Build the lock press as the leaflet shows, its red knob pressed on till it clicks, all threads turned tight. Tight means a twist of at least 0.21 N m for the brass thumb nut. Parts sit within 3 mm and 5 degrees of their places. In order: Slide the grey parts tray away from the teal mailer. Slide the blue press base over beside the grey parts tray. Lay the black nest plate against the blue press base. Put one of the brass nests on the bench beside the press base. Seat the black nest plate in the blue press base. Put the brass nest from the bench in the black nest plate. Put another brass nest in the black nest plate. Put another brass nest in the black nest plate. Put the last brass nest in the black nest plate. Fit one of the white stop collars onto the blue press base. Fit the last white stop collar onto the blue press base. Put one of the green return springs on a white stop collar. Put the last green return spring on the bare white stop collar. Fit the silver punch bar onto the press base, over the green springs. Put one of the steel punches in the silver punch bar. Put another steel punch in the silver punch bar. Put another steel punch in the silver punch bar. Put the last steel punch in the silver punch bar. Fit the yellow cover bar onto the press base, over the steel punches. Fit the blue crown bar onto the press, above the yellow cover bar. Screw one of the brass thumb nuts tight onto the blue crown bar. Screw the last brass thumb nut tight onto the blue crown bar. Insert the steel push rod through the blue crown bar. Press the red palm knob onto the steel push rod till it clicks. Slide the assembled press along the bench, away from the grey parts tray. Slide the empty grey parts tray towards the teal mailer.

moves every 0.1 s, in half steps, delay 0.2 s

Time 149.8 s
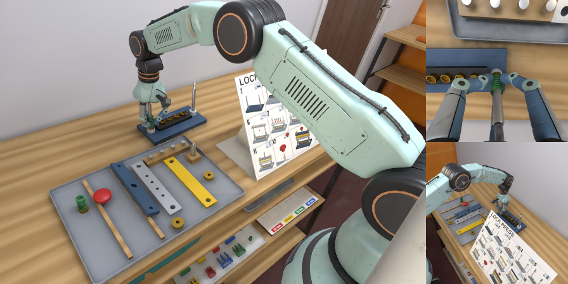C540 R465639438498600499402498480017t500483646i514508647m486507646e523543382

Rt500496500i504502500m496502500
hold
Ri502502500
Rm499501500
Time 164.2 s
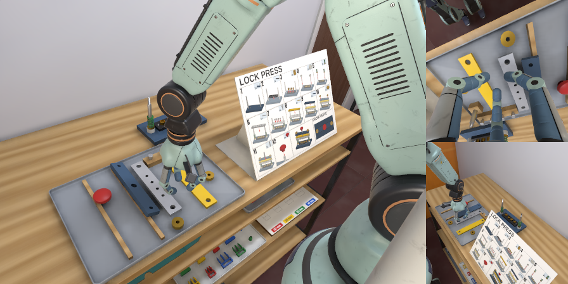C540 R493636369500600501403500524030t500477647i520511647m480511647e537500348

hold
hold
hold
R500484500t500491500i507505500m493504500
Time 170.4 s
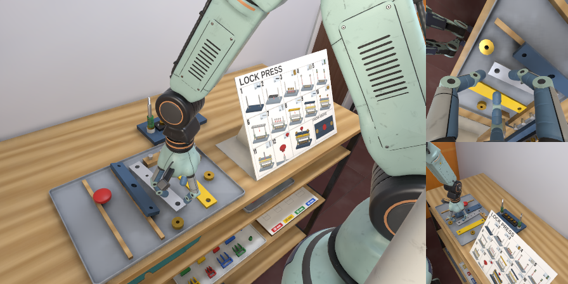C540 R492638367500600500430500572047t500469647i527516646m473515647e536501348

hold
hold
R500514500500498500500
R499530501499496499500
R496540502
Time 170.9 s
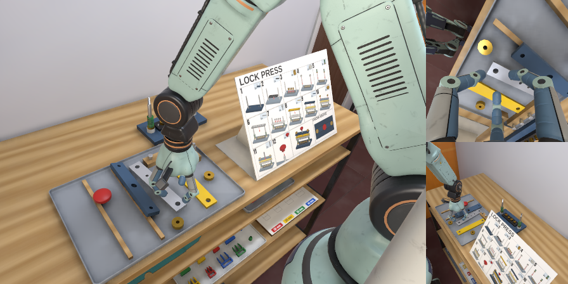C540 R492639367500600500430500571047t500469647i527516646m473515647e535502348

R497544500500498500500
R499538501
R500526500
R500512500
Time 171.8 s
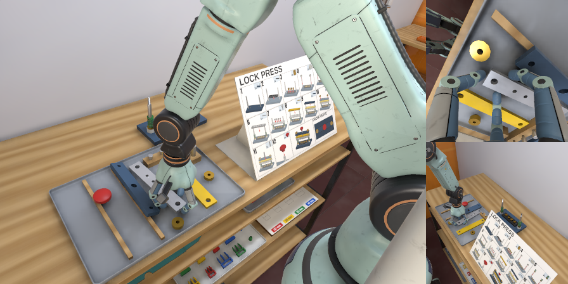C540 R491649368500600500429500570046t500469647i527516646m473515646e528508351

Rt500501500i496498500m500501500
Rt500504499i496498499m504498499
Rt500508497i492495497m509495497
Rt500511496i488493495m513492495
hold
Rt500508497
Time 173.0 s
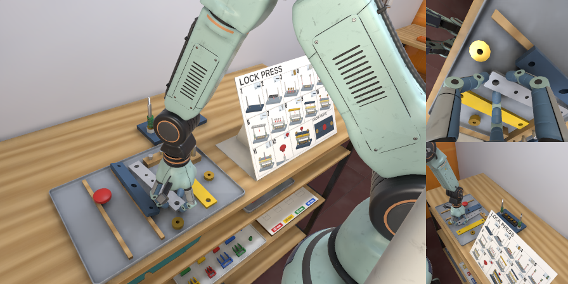C540 R491649368501600499428501570036t500476646i523513646m476513646e528509352

R499488501497500494500
R499486501495500493500
R497486500494500495500
R499488501496500496500
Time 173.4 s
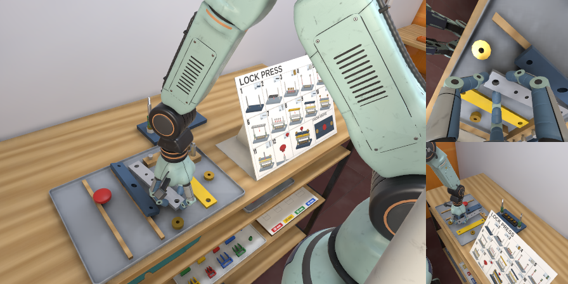C540 R491646368505600496429506570036t500476646i523513646m476513646e529508352

R500490500496500496500i488496496m513496496
R510492495496500496500
R521494489497498497500
R533496481499494499500
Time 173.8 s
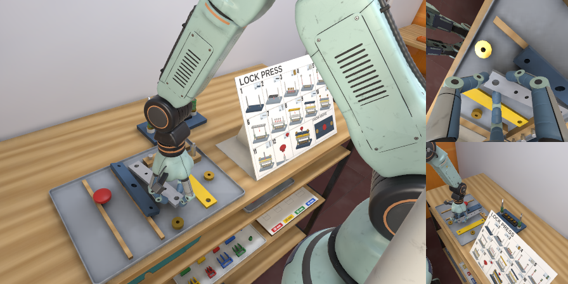C540 R492644367508599492429511570036t500476646i523513646m476513646e529508352

R541498475500494500500
R544500472500494500500t500506498i487496495
R543500474500494500500
R540500477500494500500
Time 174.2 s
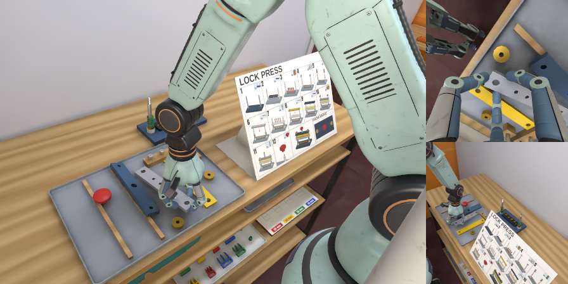C540 R500644362508599492426511567036t500476645i523514646m476513646e533504350

R533502481500496500500
R521506489501498501500
R508510494504500504500m514496495
R503510497504500504500
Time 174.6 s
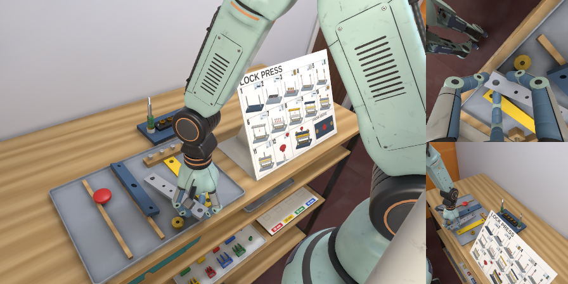C540 R507644358507600494424510564036t500476646i523514646m476514646e535502348

R503510497504500504500
R501506499502500504500
Rt500505498i486496495
hold
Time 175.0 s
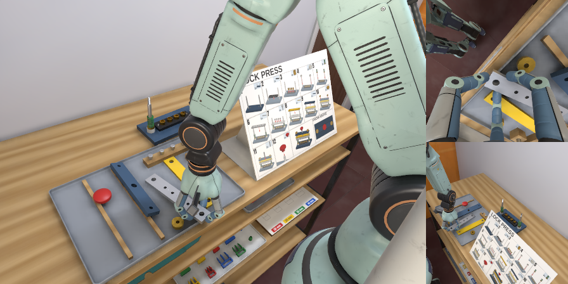C540 R507646358504600496424505564036t500476646i523514646m476514646e534502348

hold
Rt500502499i493498498m507498498
Rt500501500i500499500m501500500
R500500500t500498500i502501500m498501500
Rt500496500i503502500m497502500
Rt500495500i503502500m497502500
Rt500497500
Rt500497500
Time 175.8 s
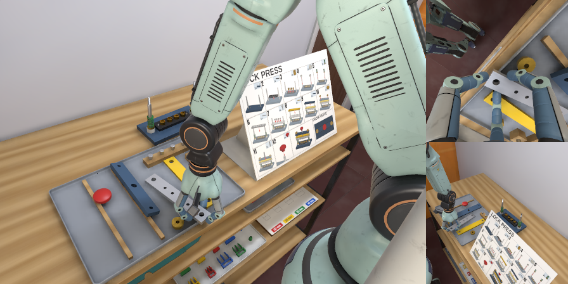C540 R507646358504600496424505564043t500473646i526515646m474515646e535502348

Rt500497500
R500492500t500497501i501500500
R500476500
R494464503501504499500
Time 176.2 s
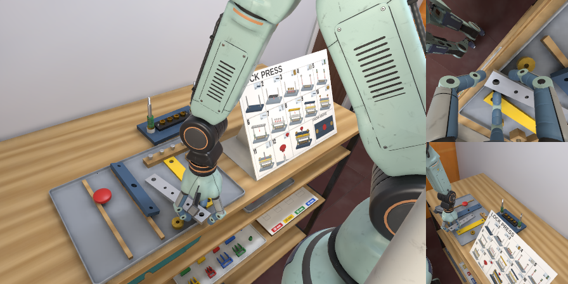C540 R507646358504600496424505564048t500469646i528516646m472516646e535502348

R488462508501512499500
R478466515500518500500t500494500i506503500m494503500
R470470521500524500500
R467476524501530499500t500495500m495503500
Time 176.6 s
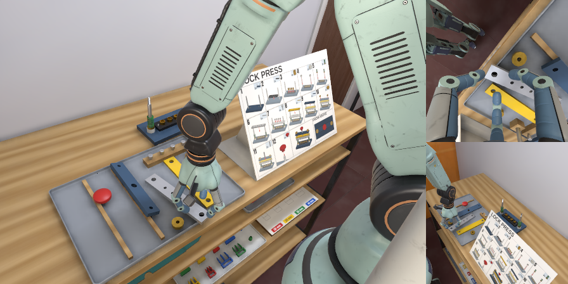C540 R505638360504600496429505570052t500466647i529517647m471517646e540498345

R464480525501532499500
R463484526501532499500
R463488526503532500500
R467498524503528500500
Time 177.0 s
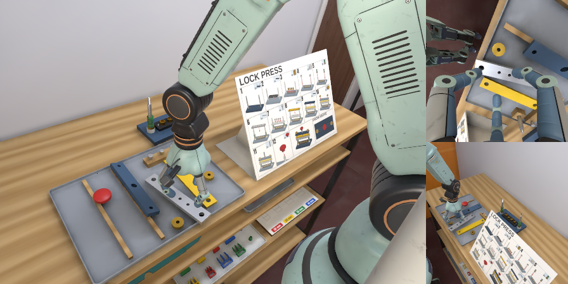C540 R497633365504600496447505585062t500461647i534519647m466519647e540498346

R473508518501524499500
R479520514501518499500
R486528509500510500500
R495524506
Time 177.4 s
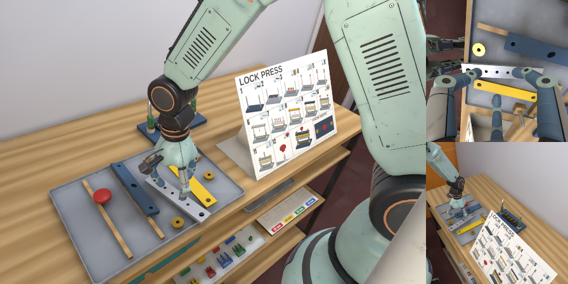C540 R491635369505600497464505593062t500461647i534519647m466520647e536502348

R499510501
R501502499501500501500
hold
hold
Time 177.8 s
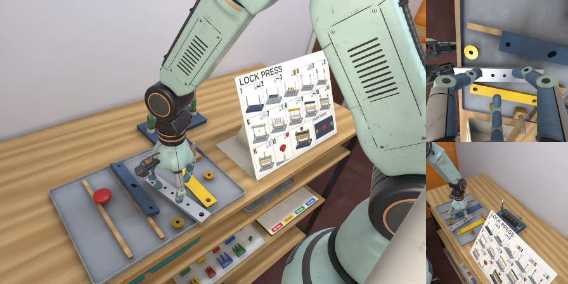C540 R490638370504600497466504594062t500461647i534519647m466520647e533504350

hold
R499512501500502500500
R496528502
R496540502
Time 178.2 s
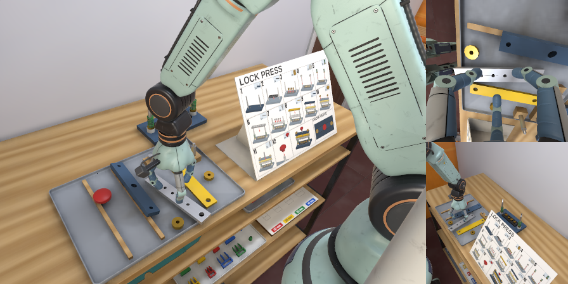C540 R490639370504600497466504594062t500461647i534519647m466520647e533504350

R497544500
R499536501501502501500
R500524500
hold
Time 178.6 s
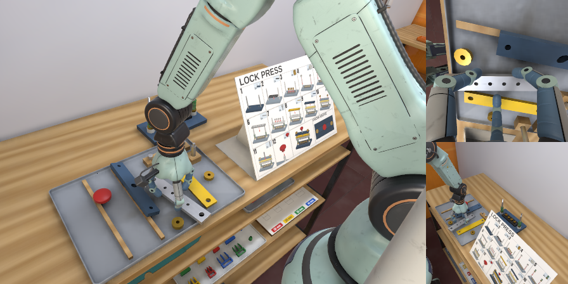C540 R490647370504600497467504594062t500461647i534519647m466520647e529508352

hold
R500502500
Rt500505500i496498500m504498500
hold
Rt500505500i496498500m504498500
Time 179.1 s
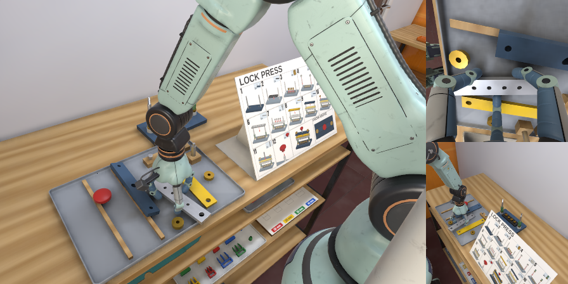C540 R490649370503600497467503594062t500461647i534519646m466520647e527510353

Rt500505500i496498500m504498500
Rt500505500i496498500m504498500
Rt500501500i496498500m504498500
Ri496498501m499500500
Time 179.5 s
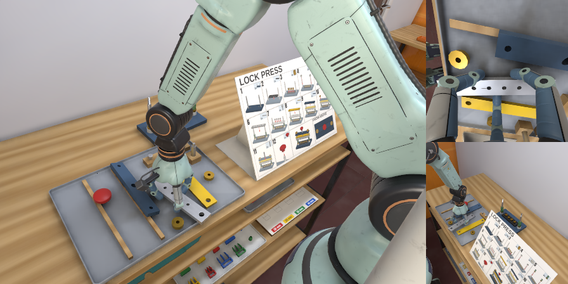C540 R490649370503600497467503594051t500468647i530517646m471517647e527510353

Rm499500500
Ri496498500
Ri495497500
Ri494497500
hold
Ri497499500
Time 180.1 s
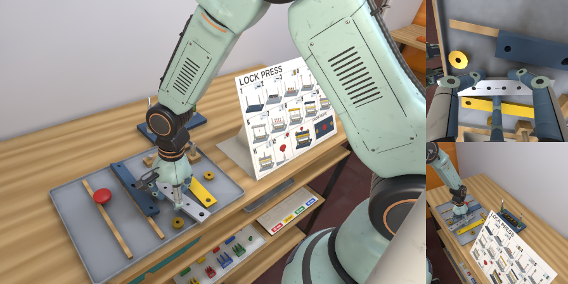C540 R489649370503600498467503594049t500468647i526514647m470517647e527510353

Rt500504499i495498498m506497499
Rt500506498i493497497m507496498
hold
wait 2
R500482500
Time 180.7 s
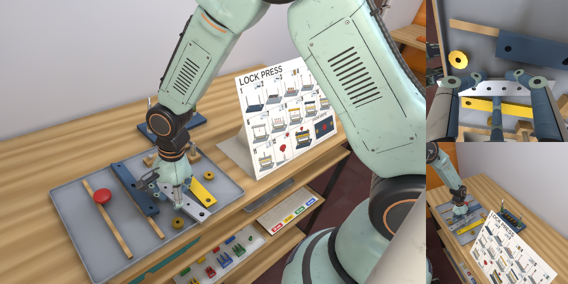C540 R490649370503600497467504594043t500471646i523511646m470517647e527510353

R500460503500498500500
R500440518500490500500
R498430538500480500500
R495434563499468501500
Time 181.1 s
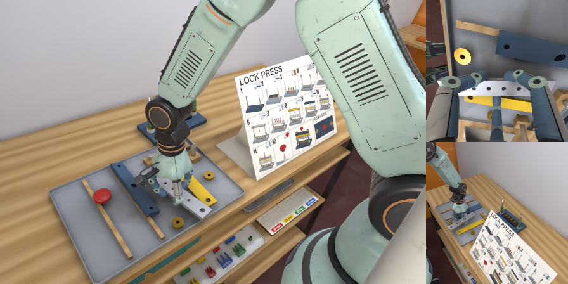C540 R490641372503600498464503593042t500472646i522511646m470517647e531506352

R493446580499460501500
R491454591500454503500
R491460597500452503500
R492464595500452503500
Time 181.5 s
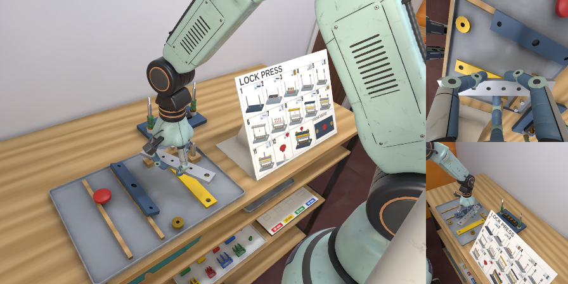C540 R488629388502600498439503579042t500472646i522511646m470517647e537503355

R491462597501450501500
R491464597501450501500
R491464597501450501500
R492464595501452501500
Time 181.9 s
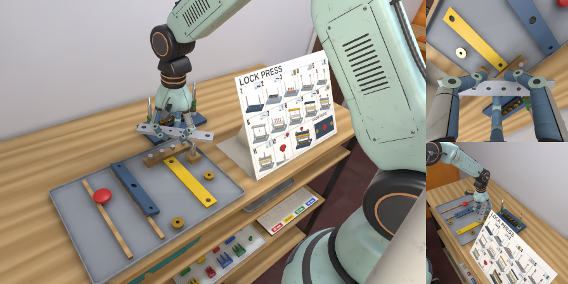C540 R486621409501600498414502552042t500472646i522511646m470517647e538507363

R492462595500450503500
R492464595500450503500
R492464595503452503500
R492466590503454503500
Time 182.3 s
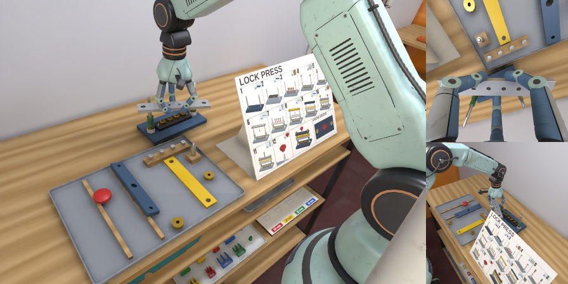C540 R485613430501600498401501516042t500472646i522511646m470517647e538514372

R490470583501458501500
R493486564501468501500
R495502544501478501500
R498518523501488501500
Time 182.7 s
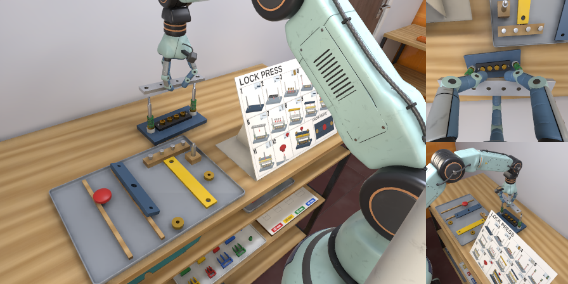C540 R483607448500600498401500486042t500472646i522511646m470517647e536526381

R499530507
R499520501
R500506500
hold
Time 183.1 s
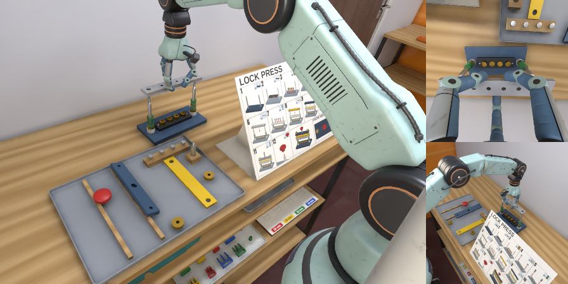C540 R483612451499600498402499481042t500472646i522511646m470517647e535530384

hold
hold
R499502499503500500500
R500506497504500498500
R500508497506500497500
